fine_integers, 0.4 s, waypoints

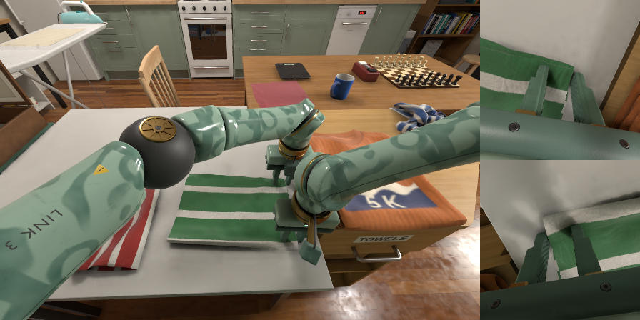R 405 -119 773, 0 5 -100, 1 100 5, 28. L 567 -119 774, 3 4 -100, 2 -100 -4, 27. Base. Head 0 46. Camera 219 0 1217, 70 0 -72, 0 -100 0
40545,-11935,77331,200,31373,861,2751,56717,-11924,77375,-31037,-331,-415,2726,0,0,0,15,7998

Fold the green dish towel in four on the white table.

40545,-11535,77131,-11,31340,851,2007,56717,-11724,77175,-31061,-309,-406,2156,-1,60,-2,16,8001
